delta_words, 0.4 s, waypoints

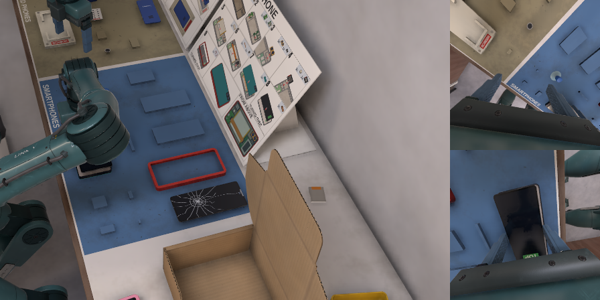R -233 1122 1004, 1 100 -1, -93 0 -36, 71. L -298 1023 1256, 0 100 -1, 76 0 -65, 92. Base. Camera 1151, 6 75 66, 100 -8 0

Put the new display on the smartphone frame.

R left 3 down 6 near 1 tipaway 0 close 4 L right 0 B500500500
